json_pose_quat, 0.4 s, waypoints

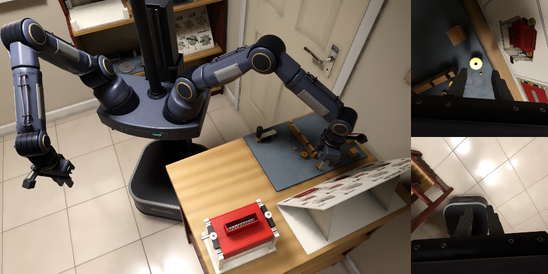R 503 -148 112, 0 0 -100, 5 -100 0, 24. L 218 720 69, 0 0 -100, 100 2 0, 42. Base. Camera 875 444 969, -60 -15 -79, -21 98 -3
{"right": {"position": [0.503, -0.148, 0.112], "rotation": [0.001, 1.000, 0.024, 0.001], "gripper": 0.024}, "left": {"position": [0.218, 0.720, 0.069], "rotation": [0.001, 0.700, 0.714, -0.002], "gripper": 0.042}, "base": [0.000, 0.000, 0.000]}

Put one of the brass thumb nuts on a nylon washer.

{"right": {"position": [0.504, -0.149, 0.112]}, "left": {"position": [0.210, 0.726, 0.057], "rotation": [-0.001, 0.698, 0.716, -0.001]}, "base": [0.000, 0.000, -0.001]}
